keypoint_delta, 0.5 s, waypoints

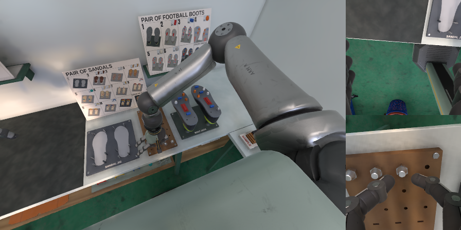R -78 620 275, -1 100 0, -94 -1 -35, 21, tips 0 -20 145, 23 103 129, 0 18 147, -23 103 129. L -538 329 146, 0 100 0, 93 0 36, 126, tips 0 76 145, 23 -74 147, 0 -74 147, -23 -74 147. Base. Head -21 53. Camera 661, 0 80 60, 100 0 0

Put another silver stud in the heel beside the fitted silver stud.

R501519501504500501495500498t500499501i500500500m500500500r500500500 L500500500500500500500500500 B500500500
